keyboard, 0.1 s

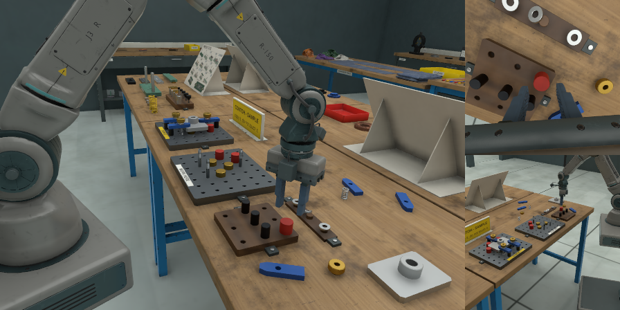R 137 374 622, 0 100 0, 81 0 -59, 40. Base. Camera 460, 1 39 92, 100 -3 0

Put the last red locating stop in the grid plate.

> a1 f10
